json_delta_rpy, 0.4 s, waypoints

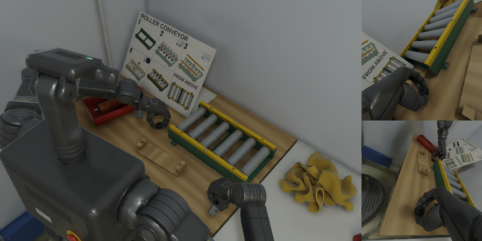R 305 -239 18, 0 0 -100, 50 87 1, 20, tips 14 29 124, 25 64 126, 7 63 125, -10 40 60, -21 40 54. L 484 124 19, 0 0 -100, -77 64 0, 20, tips 15 -28 124, 24 -64 126, 5 -63 125, -10 -40 60, -21 -40 54. Base. Camera -247 -435 1026, 58 36 -73, 54 -84 1

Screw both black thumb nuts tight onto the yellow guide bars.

{"right": {"position": {"x": 0.2, "y": -0.4, "z": -0.8}, "grip": 0.05, "thumb": {"thumb_x": 4.2, "thumb_y": 28.9, "thumb_z": -11.5}, "index": {"index_x": -3.4, "index_y": -17.5, "index_z": -6.0}, "middle": {"middle_x": -0.6, "middle_y": -12.7, "middle_z": -6.0}, "ring": {"ring_x": 0.0, "ring_y": 1.0, "ring_z": -3.0}, "little": {"little_x": 0.0, "little_y": 1.0, "little_z": -2.0}}, "left": {"position": {"x": 0.1, "y": -0.1, "z": 0.2}, "grip": 0.06, "thumb": {"thumb_x": 3.5, "thumb_y": -29.6, "thumb_z": -11.8}, "index": {"index_x": -3.0, "index_y": 18.0, "index_z": -6.0}, "middle": {"middle_x": -0.1, "middle_y": 14.0, "middle_z": -6.0}, "ring": {"ring_x": 0.0, "ring_y": -1.0, "ring_z": -3.0}, "little": {"little_x": 0.0, "little_y": -1.0, "little_z": -2.0}}}
